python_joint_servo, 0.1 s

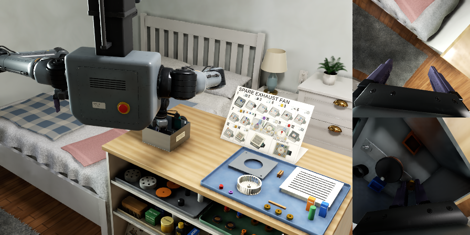R joints 77 20 -105 96 -71 -12 43, 410 -63 36, -3 3 -100, -84 -54 1, 22. L joints 103 83 -109 128 -84 -3 -46, 331 401 182, 1 0 -100, 0 -100 0, 94. Torso joints 492. Base. Camera -1273 -488 1004, 88 18 -44, 20 -98 2
right.servo_j([1.343, 0.350, -1.827, 1.675, -1.240, -0.207, 0.743])
right.gripper.move(0.022)
left.servo_j([1.799, 1.452, -1.911, 2.233, -1.459, -0.054, -0.800])
left.gripper.move(0.094)
torso.move(0.492)
base.move(0.000, 0.000, 0.000)

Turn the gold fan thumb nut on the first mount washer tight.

right.servo_j([1.346, 0.346, -1.829, 1.669, -1.245, -0.199, 1.194])
right.gripper.move(0.000)
left.servo_j([1.801, 1.452, -1.909, 2.234, -1.463, -0.051, -0.799])
torso.move(0.490)
